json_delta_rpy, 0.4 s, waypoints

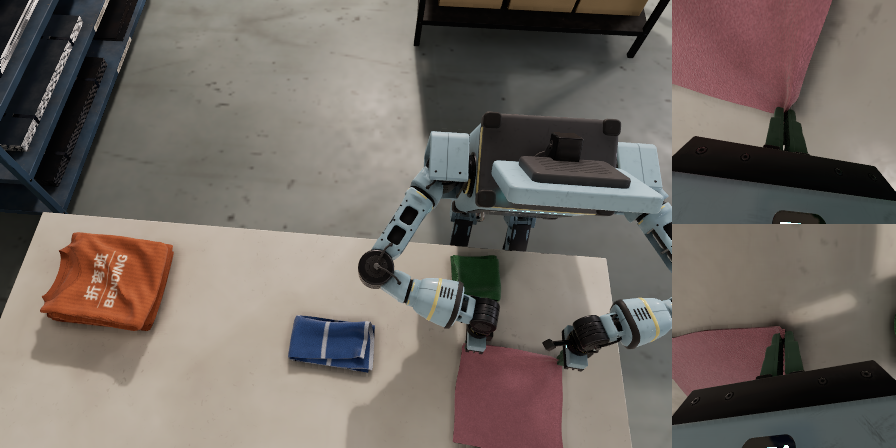R 464 -127 849, 12 -1 -99, -99 6 -12, 5. L 486 138 850, 12 -2 -99, -99 7 -12, 4. Base. Camera 897 -434 2418, -45 -7 -89, -10 99 -3

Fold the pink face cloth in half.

{"right": {"position": {"x": -42.5, "y": -3.5, "z": 1.0}, "rotation": {"roll": -0.3, "pitch": -1.9, "yaw": 1.9}, "grip": 0.06}, "left": {"position": {"x": -52.3, "y": -0.8, "z": 1.7}, "rotation": {"roll": 0.4, "pitch": -2.3, "yaw": 1.8}, "grip": 0.00}, "base": {"forward": -0.8, "left": -0.4, "turn_left": 0.0}}
